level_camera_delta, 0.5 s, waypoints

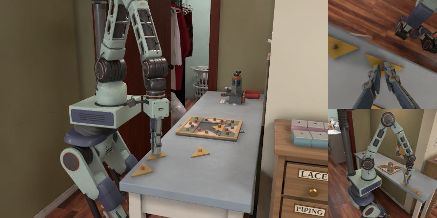R -29 430 1048, 0 100 0, -37 0 93, 11. Base. Camera 461, 0 27 96, 100 0 0

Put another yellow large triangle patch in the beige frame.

R514463518500510500489
